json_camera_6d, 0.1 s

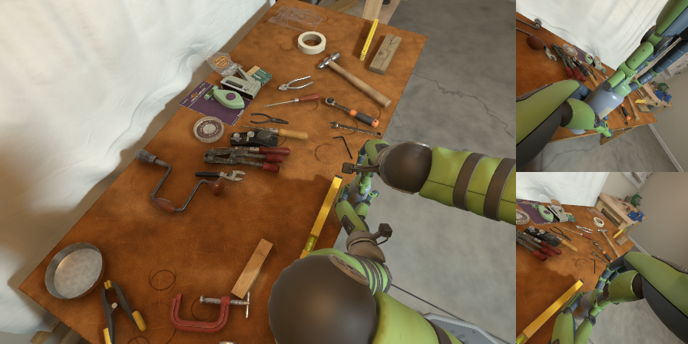R 243 21 743, 4 53 85, 16 -84 52, 32, tips 18 18 148, 24 66 144, 5 65 144. L 286 55 829, 63 -42 65, 76 48 -44, 12, tips 16 -31 149, 23 -61 142, 6 -55 141. Camera 862, -3 -53 -85
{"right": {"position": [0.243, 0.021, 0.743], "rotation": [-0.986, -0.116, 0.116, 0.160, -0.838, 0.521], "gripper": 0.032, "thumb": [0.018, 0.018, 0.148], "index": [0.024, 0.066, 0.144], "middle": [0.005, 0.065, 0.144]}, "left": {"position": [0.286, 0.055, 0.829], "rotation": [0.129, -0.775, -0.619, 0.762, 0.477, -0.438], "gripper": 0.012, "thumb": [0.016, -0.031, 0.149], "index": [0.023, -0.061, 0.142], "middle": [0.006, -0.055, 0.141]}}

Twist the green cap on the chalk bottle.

{"right": {"position": [0.245, 0.024, 0.744], "rotation": [-0.907, 0.371, -0.198, -0.419, -0.764, 0.491], "gripper": 0.017, "thumb": [0.014, 0.055, 0.144], "index": [0.020, 0.041, 0.134], "middle": [0.005, 0.052, 0.139]}, "left": {"position": [0.286, 0.055, 0.828], "rotation": [0.139, -0.774, -0.618, 0.757, 0.486, -0.438], "gripper": 0.000, "thumb": [0.021, -0.062, 0.143], "index": [0.021, -0.044, 0.138], "middle": [0.006, -0.051, 0.139]}}
